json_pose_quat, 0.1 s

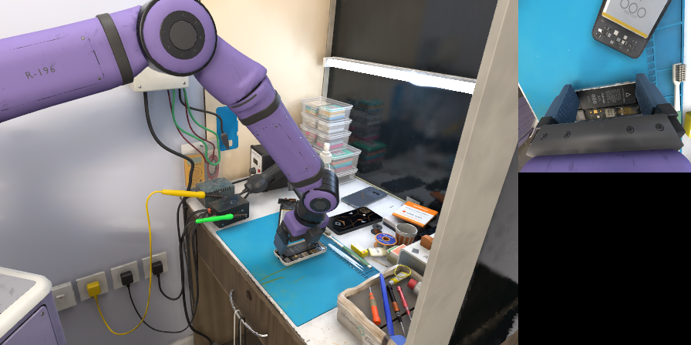R 753 -590 28, 30 25 -92, 67 -75 1, 87. Camera 24 -660 544, 89 21 -42, 23 -97 2
{"arm": {"position": [0.753, -0.590, 0.028], "rotation": [0.068, -0.915, -0.350, -0.187], "gripper": 0.087}}

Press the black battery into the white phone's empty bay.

{"arm": {"position": [0.753, -0.590, 0.025], "rotation": [0.068, -0.915, -0.352, -0.187], "gripper": 0.075}}
